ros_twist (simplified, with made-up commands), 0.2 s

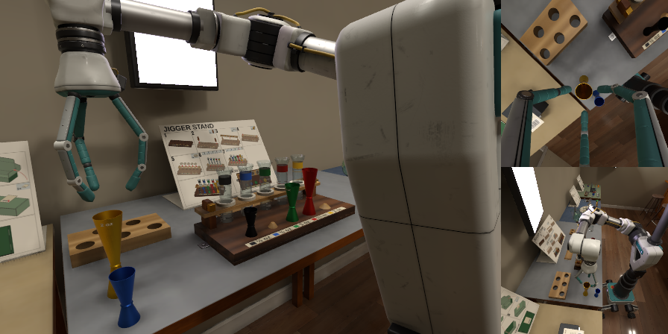R 455 192 192, -1 0 -100, -98 -18 1, 60, tips 0 -37 200, 32 18 199, -31 18 199. Base. Camera -12 303 308, 71 -67 -21, -69 -72 -3

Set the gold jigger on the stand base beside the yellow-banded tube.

twist: {linear: {x: -0.003, y: 0.002, z: -0.024}, angular: {x: 0.00, y: 0.00, z: 0.00}}
gripper: {position: 0.060}
thumb: {thumb_x: 0.000, thumb_y: 0.000, thumb_z: 0.000}
index: {index_x: 0.000, index_y: 0.000, index_z: 0.000}
middle: {middle_x: 0.000, middle_y: 0.000, middle_z: 0.000}
cmd_vel: {linear: {x: 0.000, y: 0.000}, angular: {z: 0.00}}
